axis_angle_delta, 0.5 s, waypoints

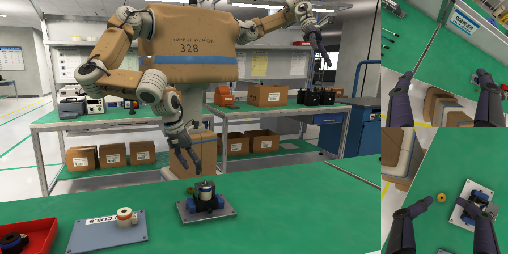R 325 -178 94, 0 36 -93, 99 15 6, 46, tips 0 -31 146, 0 31 147. L 370 371 455, 60 -21 -77, 16 -91 37, 126, tips 0 75 146, 0 -74 147. Base. Camera 955 -515 419, -85 46 -25, 47 88 0

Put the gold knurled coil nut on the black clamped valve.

right position: -0.3 0.0 -2.8; rotation: -0.76 -0.11 0.64 27.1; gripper: 4.6; thumb: 0.0 0.0 0.0; index: 0.0 0.0 -0.1
left position: 0.0 0.1 -0.1
base: 0.0 0.0 0.0
